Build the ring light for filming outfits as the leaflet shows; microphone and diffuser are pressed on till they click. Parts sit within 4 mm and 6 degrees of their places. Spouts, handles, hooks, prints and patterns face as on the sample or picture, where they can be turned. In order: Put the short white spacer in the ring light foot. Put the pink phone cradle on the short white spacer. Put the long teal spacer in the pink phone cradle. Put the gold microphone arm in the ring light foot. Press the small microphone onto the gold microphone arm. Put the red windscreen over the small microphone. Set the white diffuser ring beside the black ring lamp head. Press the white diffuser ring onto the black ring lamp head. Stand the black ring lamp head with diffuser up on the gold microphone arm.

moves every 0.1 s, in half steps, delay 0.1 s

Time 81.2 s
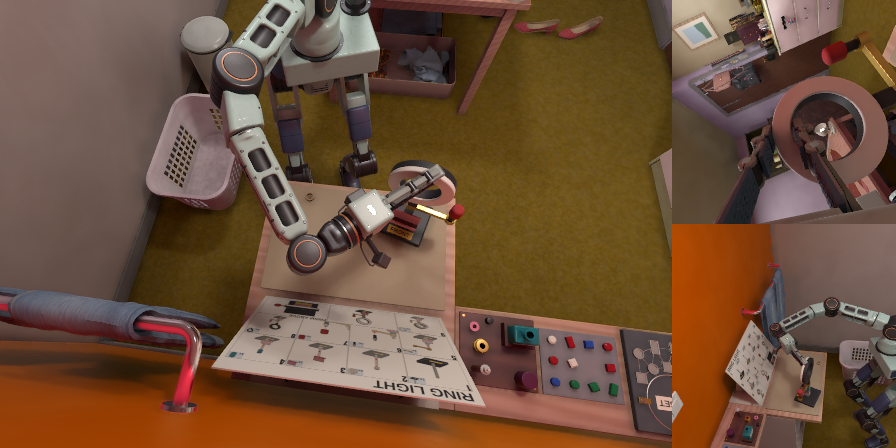C569 R544648329581509557484599506031e452625368

hold
R501498498
R505500486500504500500
R514504470497506500500
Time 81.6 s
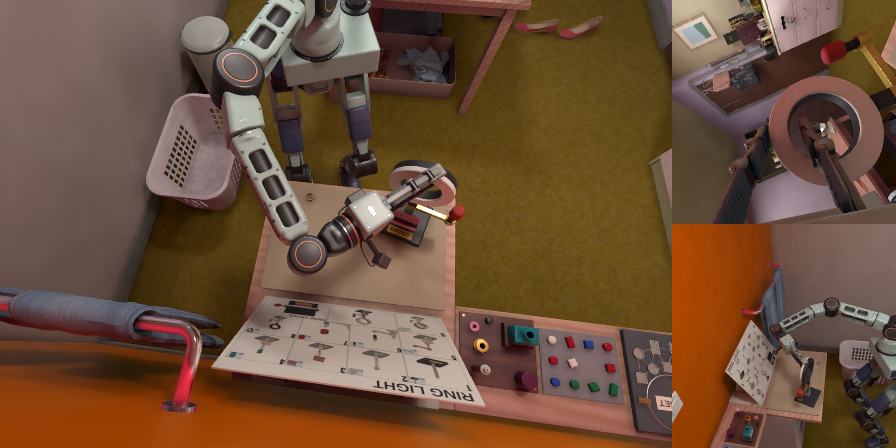C569 R544648329581510557484599506043e452625368

R522508452497510500500
R530508438497514500500
R530508433499516502500
R531508436499516502500
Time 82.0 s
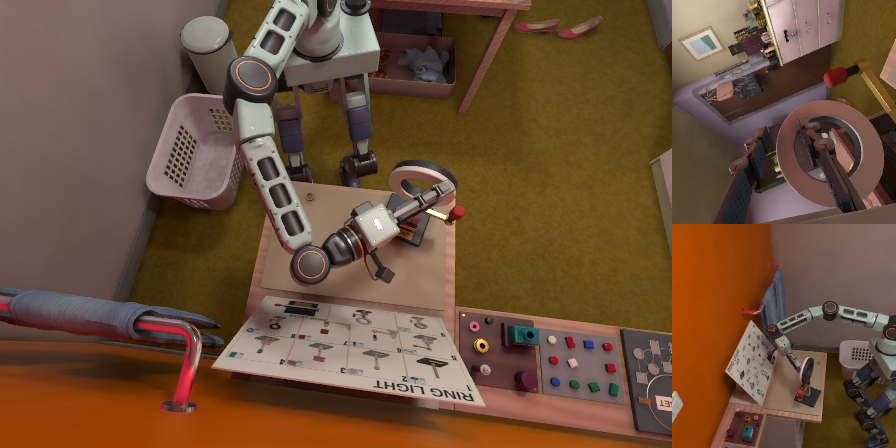C569 R548649319585511551484599505043e459628365

R525508451498512499500
R517504466498508499500
R508502481500506500500
hold
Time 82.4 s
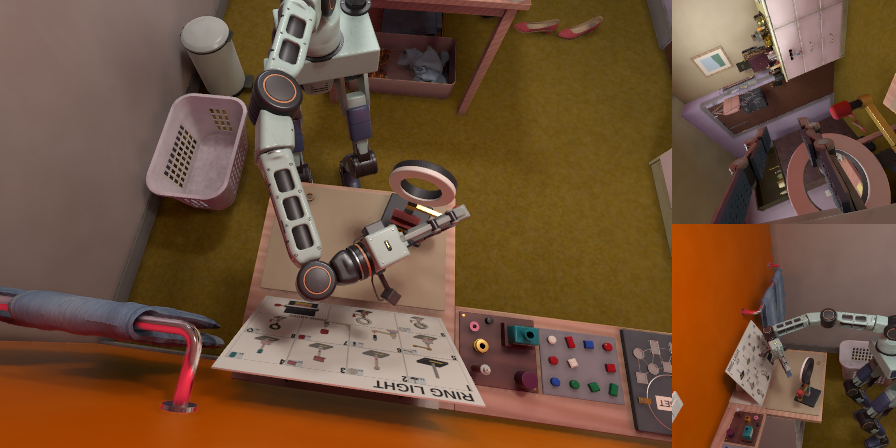C569 R553651308589511544485599505043e470633363

R498500499
hold
hold
hold
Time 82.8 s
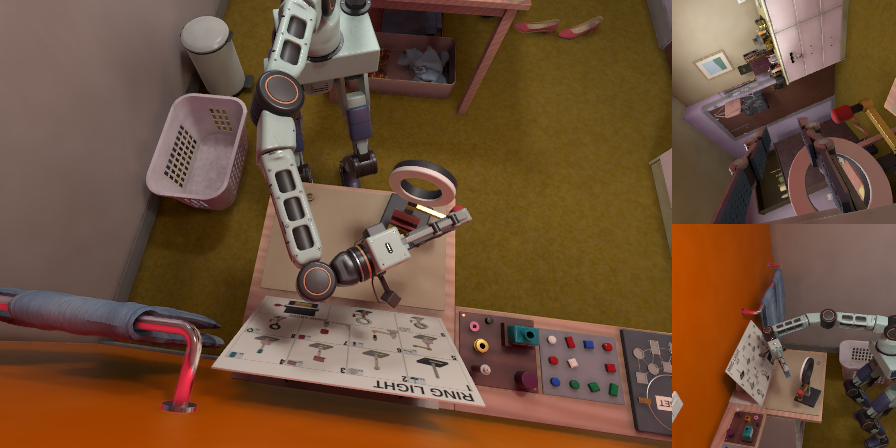C569 R553651308590511543485599506043e470633363

hold
hold
hold
hold
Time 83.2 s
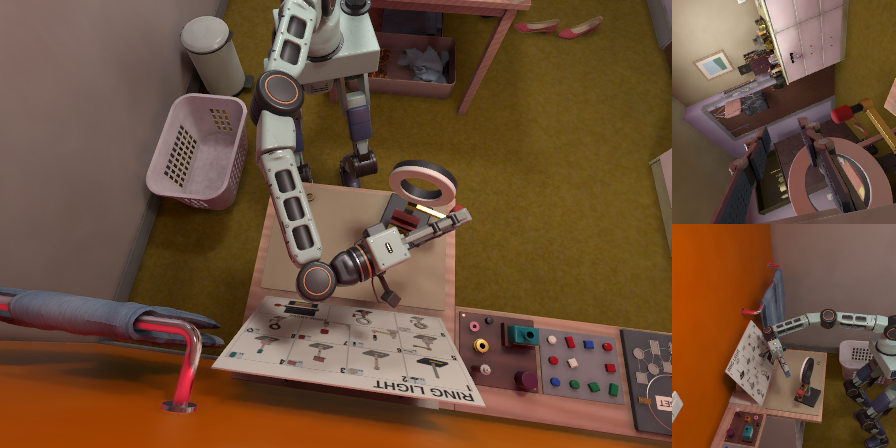C569 R553651308590511543485599506043e469633363

hold
hold
hold
hold
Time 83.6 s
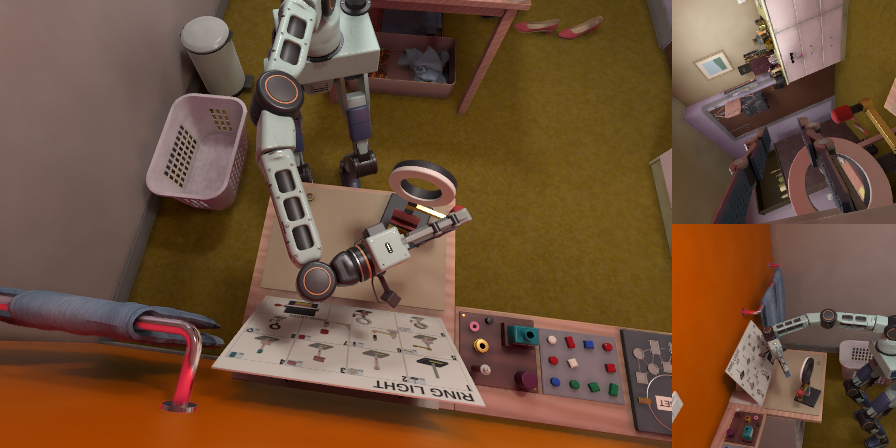C569 R553651308590511543485599506043e469633363

done
